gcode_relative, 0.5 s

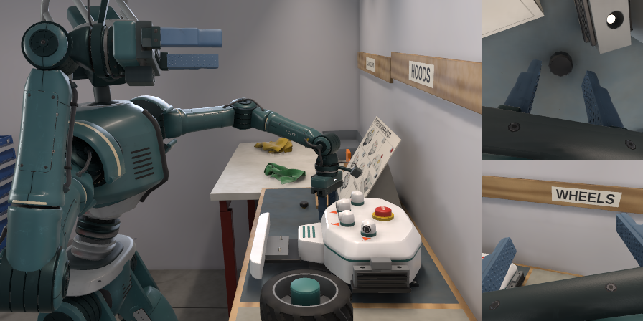R 374 -398 545, 97 22 -7, 23 -94 25, 110. L 550 273 51, -1 -1 -100, -50 -86 1, 46. Base. Camera 499 -1030 550, -14 96 -24, 99 13 -7

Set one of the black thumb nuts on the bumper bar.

T2 G91 G1 X-0.2 Y1.7 Z-9.3 A0.0 B0.3 C-1.8 S45.5
